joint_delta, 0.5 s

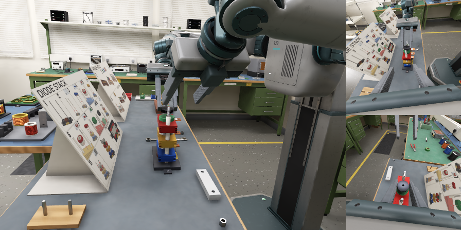R joints 91 18 -97 89 -75 37 -20, 659 155 185, 9 74 -67, 99 -13 -1, 39. L joints 86 59 -79 72 -47 81 -73, 673 356 258, 7 -76 -65, -100 -9 0, 66. Torso joints 683. Camera 819 830 365, -25 -93 -29, -97 24 5

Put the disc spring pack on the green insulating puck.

R502501495502501495499490 L500500500500500500500500
